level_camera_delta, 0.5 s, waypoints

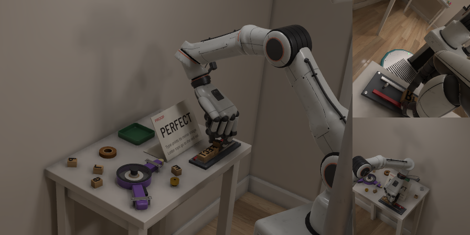R 194 945 1671, -3 100 -2, 77 1 -64, 11, tips 21 44 176, 22 89 178, 10 64 89, -15 60 80, -31 60 72. Camera 993, 3 46 89, 100 -6 0

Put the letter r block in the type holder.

R497511496500500500489t501510497i501491498m500500500r500501500l501499500
